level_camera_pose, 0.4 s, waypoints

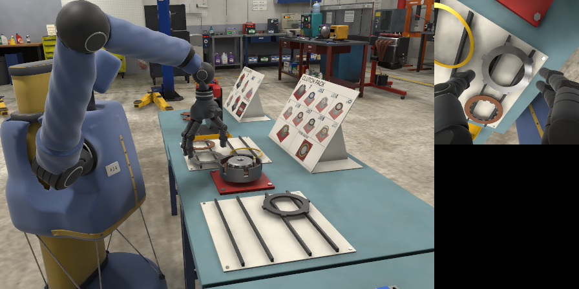R -51 444 1273, 0 100 -1, -81 0 -59, 129, tips 0 -76 176, 15 75 178, -15 76 178. Base. Camera 1340, -1 32 95, 100 3 0
R487611568500600499419500441129t500500500i500500500m500500500 B500500500

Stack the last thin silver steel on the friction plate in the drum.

R487619568498600498419497441130t500501500
